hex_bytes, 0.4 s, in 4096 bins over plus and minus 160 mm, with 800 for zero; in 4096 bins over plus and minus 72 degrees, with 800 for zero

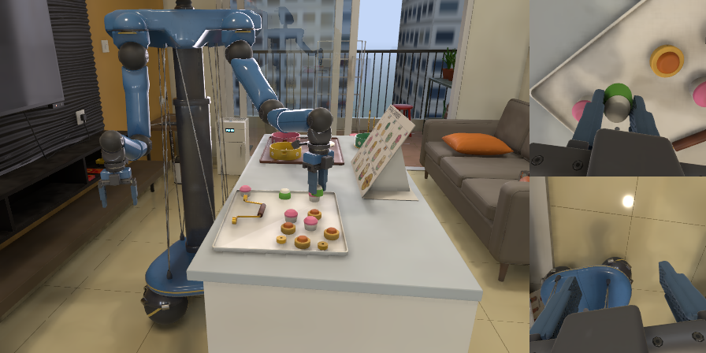R -524 557 1298, 1 100 -4, -98 0 -17, 94. L 166 465 1186, 0 100 1, -78 0 -63, 33. Base. Camera 1361, 0 34 94, 100 1 0

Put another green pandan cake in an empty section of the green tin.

7FB7FE7FC8008008000008037FE800800800800ABD40A949805
